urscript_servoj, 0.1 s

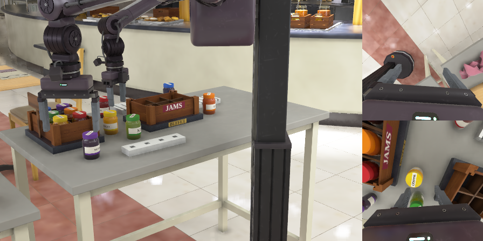R joints 79 54 -105 98 -67 -9 -22, 442 -267 124, -1 0 -100, -42 -91 0, 62. L joints 119 81 -129 107 -79 1 -156, 400 423 244, 0 0 -100, 100 -2 0, 110. Torso joints 903. Base. Camera 45 1484 586, 8 -95 -29, -100 -8 -2
servoj([1.3800, 0.9409, -1.8373, 1.7137, -1.1711, -0.1591, -0.3817]) # right
rq_move(111) # right
servoj([2.0734, 1.4072, -2.2458, 1.8644, -1.3751, 0.0235, -2.7276]) # left
rq_move(0) # left
set_torso([0.903])
set_base([0.000, 0.000, 0.0000])

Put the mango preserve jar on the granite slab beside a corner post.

servoj([1.3698, 0.8571, -1.8393, 1.6104, -1.1457, -0.1425, -0.2483]) # right
servoj([2.0740, 1.4089, -2.2456, 1.8670, -1.3759, 0.0225, -2.7266]) # left
set_base([0.000, 0.000, -0.0005])
